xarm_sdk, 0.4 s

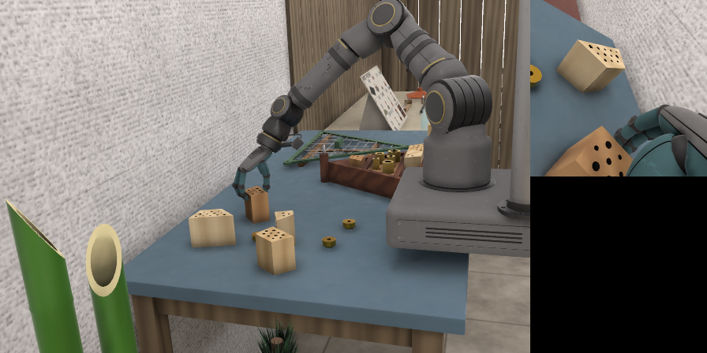R 527 -37 64, 0 0 -100, 75 66 0, 37, tips 13 12 105, 20 62 105, 5 62 105. Base. Camera 19 1157 491, 36 -89 -28, -93 -35 -8
arm.set_servo_cartesian([527.2, -37.2, 64.2, -179.9, 0.1, 131.4])
arm.set_gripper_position(394)
arm.move_thumb(12.9, 12.3, 104.7)
arm.move_index(19.8, 62.3, 105.2)
arm.move_middle(5.1, 62.2, 105.2)
base.move(0.0, 0.0, 0.0)

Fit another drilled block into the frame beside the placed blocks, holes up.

arm.set_servo_cartesian([524.9, -40.6, 135.2, -180.0, 0.2, 130.5])
arm.set_gripper_position(242)
arm.move_thumb(14.5, 35.4, 99.7)
arm.move_index(18.8, 51.0, 102.6)
arm.move_middle(4.7, 49.9, 101.3)
